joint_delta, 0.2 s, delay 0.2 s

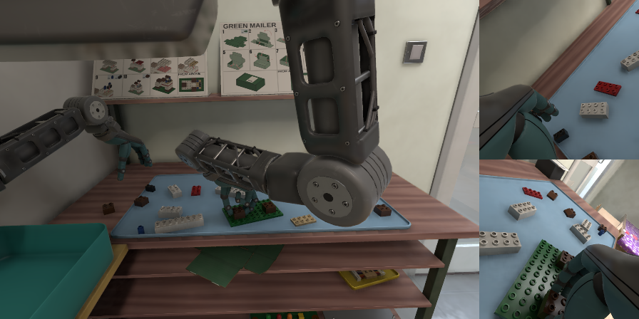R joints -4 18 -41 106 -23 -109 115, 338 -193 36, 0 0 -100, 20 -98 0, 27, tips 16 25 124, 23 66 125, 6 67 125, -11 43 56. L joints -5 9 -17 114 10 -71 -5, 457 117 127, 0 0 -100, -91 42 1, 96, tips 15 12 123, 21 -106 124, 4 -106 125, -13 -107 122. Torso joints 479. Base. Camera -257 -168 399, 94 -5 -34, -7 -100 -3

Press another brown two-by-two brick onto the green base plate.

R495500499496498507505484t504534487i498482494m500486494r500500500 L499500500501500500500500 B500500500
